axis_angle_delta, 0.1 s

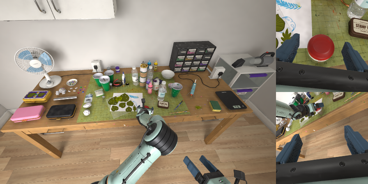R 303 -42 224, 46 81 -35, 70 -58 -42, 94. L 492 370 69, 70 39 -60, 49 -87 0, 94. Camera 19 53 804, 55 46 -70, 64 -77 0

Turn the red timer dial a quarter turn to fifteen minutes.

right position: 0.0 0.0 0.0
left position: 0.7 0.4 -0.8
